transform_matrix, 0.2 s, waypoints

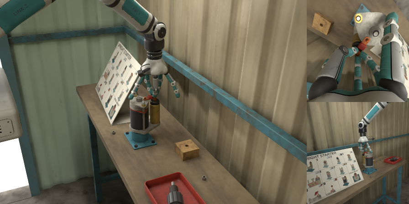R 689 199 206, 0 0 -100, 39 92 0, 9, tips 0 -12 147, 95 -31 143, 7 10 147, -8 11 147, -89 -29 145. Camera 132 -825 757, 42 78 -45, 88 -47 0
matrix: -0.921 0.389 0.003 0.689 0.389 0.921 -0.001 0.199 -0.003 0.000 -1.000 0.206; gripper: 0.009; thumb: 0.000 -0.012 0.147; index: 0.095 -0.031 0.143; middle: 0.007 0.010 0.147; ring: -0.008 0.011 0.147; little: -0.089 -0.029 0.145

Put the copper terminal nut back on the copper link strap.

matrix: -0.921 0.389 0.002 0.688 0.389 0.921 -0.002 0.199 -0.003 -0.001 -1.000 0.206; gripper: 0.010; middle: 0.007 0.011 0.147; ring: -0.009 0.012 0.147; little: -0.089 -0.028 0.145
